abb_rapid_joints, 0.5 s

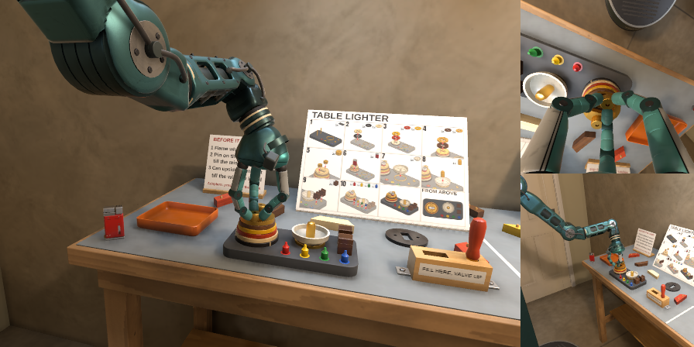R joints 25 33 61 -36 -93 -93, 491 -250 87, 3 7 -100, 41 91 7, 16, tips 0 -16 151, 14 8 151, -15 9 151. Torso joints 832. Base. Camera -83 -226 300, 97 -5 -24, -4 -100 4
MoveAbsJ [24.9,32.8,61.3,-36.0,-93.0,-93.1], vmax, fine, tool0;
g_MoveTo 16.5;
Set_thumb [0.0,-15.9,151.1];
Set_index [14.4,8.3,151.3];
Set_middle [-14.8,8.5,151.3];
Set_torso [832.0];
Set_base [0.0,0.0,0.0];

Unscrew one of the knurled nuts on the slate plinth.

MoveAbsJ [28.4,23.3,77.4,-16.1,-67.8,-152.8], vmax, fine, tool0;
g_MoveTo 1.5;
Set_thumb [0.0,-7.5,147.1];
Set_index [2.1,1.5,144.7];
Set_middle [-2.1,1.3,144.7];
Set_base [-0.1,0.0,0.0];
